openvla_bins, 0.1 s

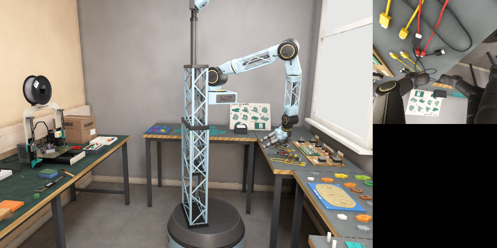R 693 149 1930, -2 65 76, -99 8 -10, 21, tips 0 -23 157, 30 124 157, 0 21 160, -30 124 157. Base. Camera 635, 0 -98 -21

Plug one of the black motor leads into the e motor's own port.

128 130 128 123 148 144 34 128 128 128 128 128 128 128 128 128 128 128 128 128 128 128
